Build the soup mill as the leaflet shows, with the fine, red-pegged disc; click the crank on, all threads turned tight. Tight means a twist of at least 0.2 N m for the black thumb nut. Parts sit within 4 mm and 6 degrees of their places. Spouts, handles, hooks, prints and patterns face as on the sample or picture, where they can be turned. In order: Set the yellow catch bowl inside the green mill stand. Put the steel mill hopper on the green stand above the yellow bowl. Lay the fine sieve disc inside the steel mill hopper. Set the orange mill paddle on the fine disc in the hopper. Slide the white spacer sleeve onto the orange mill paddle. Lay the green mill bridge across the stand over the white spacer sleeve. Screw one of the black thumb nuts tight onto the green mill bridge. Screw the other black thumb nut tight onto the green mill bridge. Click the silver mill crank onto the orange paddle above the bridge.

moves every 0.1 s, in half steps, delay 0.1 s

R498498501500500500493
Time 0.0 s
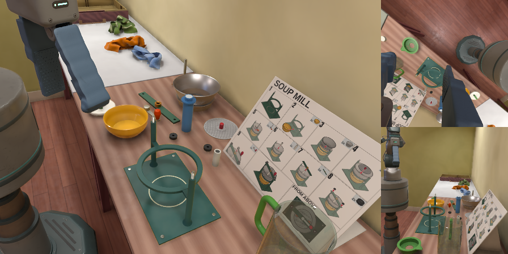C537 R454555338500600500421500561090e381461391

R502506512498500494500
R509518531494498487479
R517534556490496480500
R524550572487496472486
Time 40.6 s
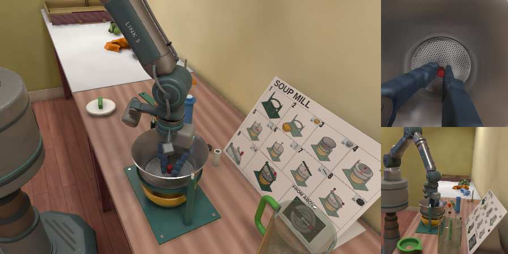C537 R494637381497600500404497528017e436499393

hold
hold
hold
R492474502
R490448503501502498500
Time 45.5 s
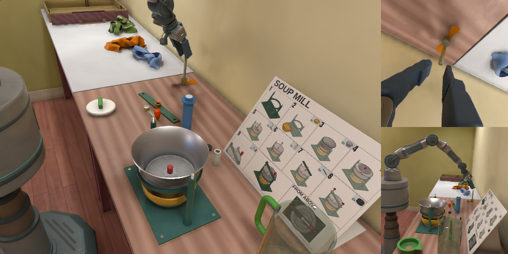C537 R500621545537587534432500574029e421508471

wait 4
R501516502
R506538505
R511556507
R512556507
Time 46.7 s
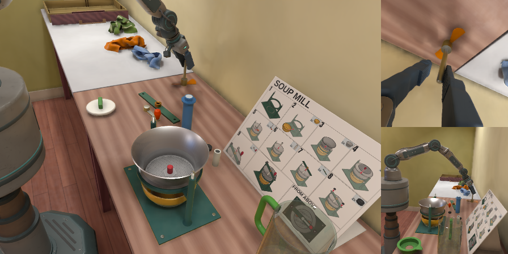C537 R504635546537587534432500574029e425520474

hold
R498496499500498500470
hold
hold
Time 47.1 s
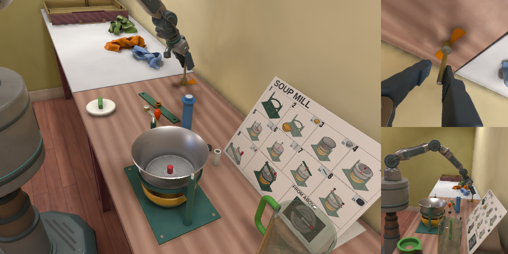C537 R504635546536587534432500573022e425519474

hold
hold
hold
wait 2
R500474494500502500500
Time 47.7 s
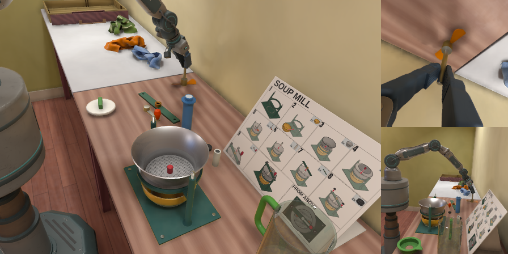C537 R504635546536587534432500573011e425519474

R502448485
R504422463500508500500
R505412440500512500500
R510408428500516500500
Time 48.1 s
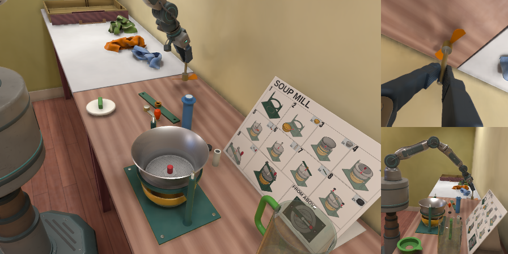C537 R505622539538587532435500576010e423508468

R510410424498516499500
R510412424498518499500
R510410424498518499500
R512412421498520499500
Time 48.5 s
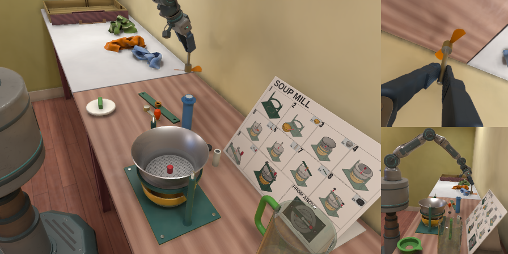C537 R508604524542587527445501584010e418494458

R511414419498520499500
R509420414498520499500
R508426410498520499500
R506438402497522497500
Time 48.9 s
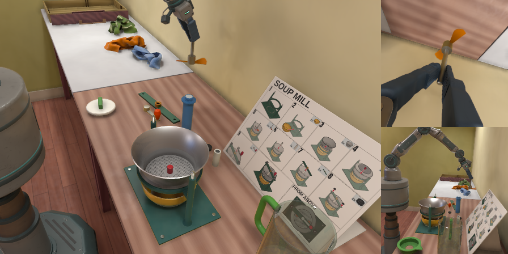C537 R510588506546586520457502590010e413482448

R506448396497524497500
R504462390499524496500
R503474386499524498500
R501486385499524498500
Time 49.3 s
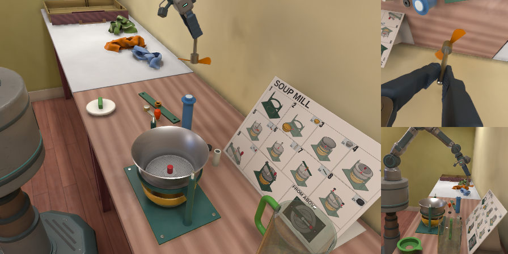C537 R512581487551585512471503596010e409476441

R498494384500526500500
R494498385500526500500
R492496385499526498500
R490496384498526499500
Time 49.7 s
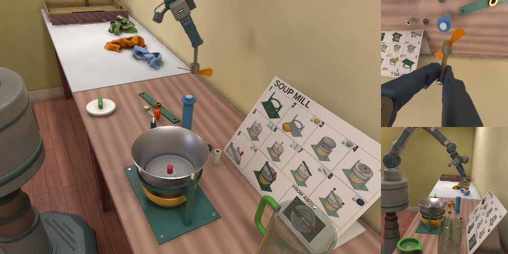C537 R512580460552585502491503600010e405471430

R489496382499526498500
R487498383500526500500
R484498386500526500500
R480502387500528500500
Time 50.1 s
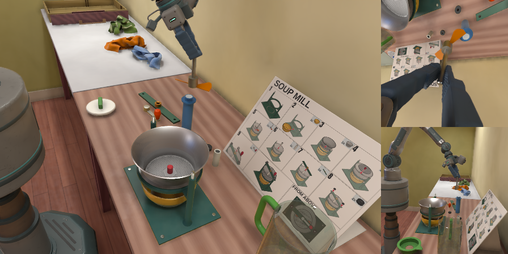C537 R510580436552585493509502600010e403468422

R480504385499528498500
R478510385500526500500
R477514388500526500500
R475520389500528500500
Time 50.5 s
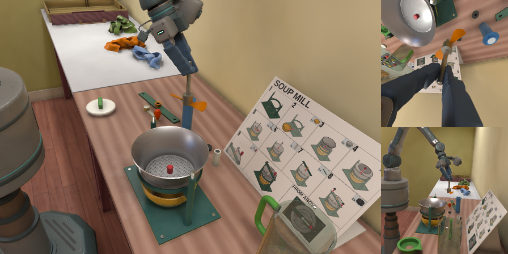C537 R506583413550585484528501596010e401467415

R471524390501528502500
R469528392501528502500
R471532396502526501500
R475546409502522501500
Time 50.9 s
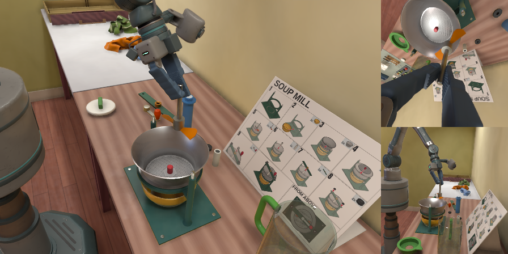C537 R501588393546586477544501590010e402467410

R478560427501516504500
R486562460
R494554487500504500500
R496540501
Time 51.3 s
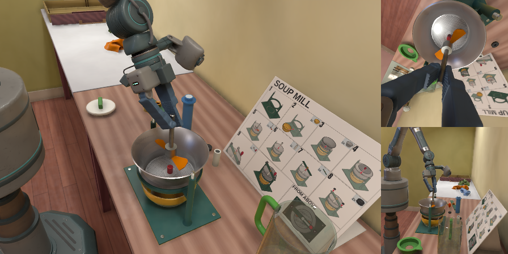C537 R498600380542587474552500585010e409471404

R496528501
R496512501
R496502499
hold
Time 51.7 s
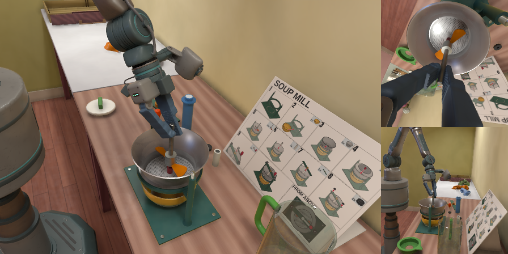C537 R499606381543587474553500585010e414474404

R496498499
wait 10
R496500499
R494504502500498500500
R494506502499496498500
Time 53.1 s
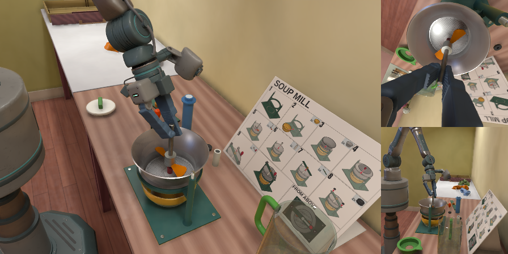C537 R498606381543587474552500585010e414475404

R496508501
R496508499
R498508499
R498506499
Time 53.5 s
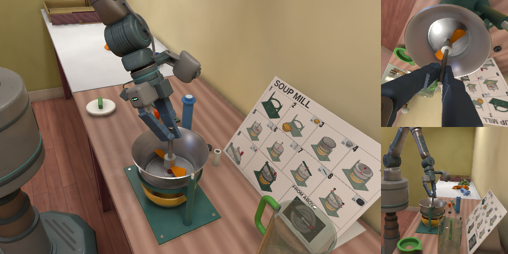C537 R498609381544586474551500586010e415476403

R498506499
R496508501
R496508501
R496508501
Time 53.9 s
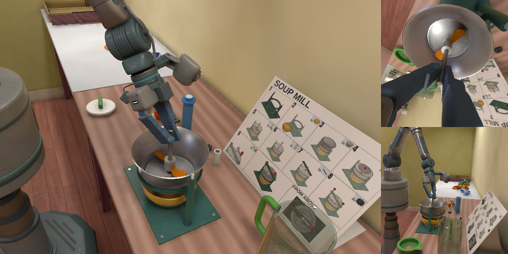C537 R498611381544586474551500586010e417477403

R498508499
R498508499
R498508499
R496508499
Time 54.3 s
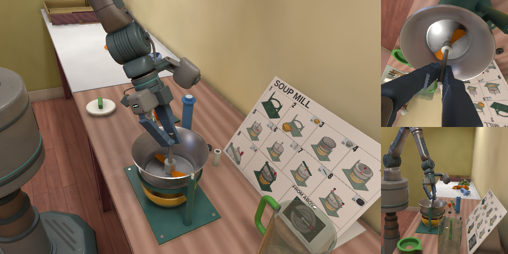C537 R498613381544586474551500586010e418478403

R496508499
R496504499
R496500501
R496498501
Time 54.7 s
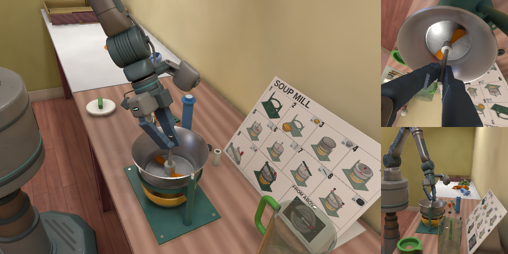C537 R498614381544586474551500586010e419479403

hold
hold
R498498499500498500519
hold
hold
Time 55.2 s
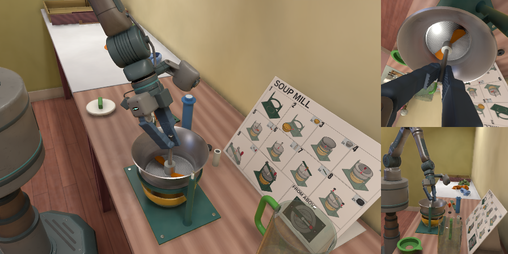C537 R498614381544586474550500586018e419479403

hold
hold
hold
R494482506
R489462514
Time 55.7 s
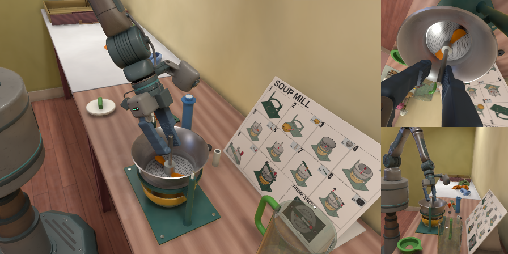C537 R498614381544586474550500586030e418478403

R488442516
R493434517499500498503
R518432526497496497500
R547438538496492495507
